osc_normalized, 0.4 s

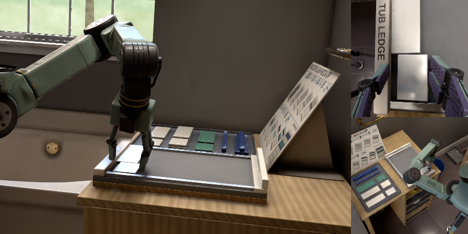R 542 -124 59, 2 41 -91, 93 -35 -14, 61. Base. Camera 378 -1171 360, 24 95 -19, 97 -23 7

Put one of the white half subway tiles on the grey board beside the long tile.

[-0.065, 0.023, -0.001, 0.000, 0.000, 0.000, -0.02, 0.000, 0.000, 0.000]
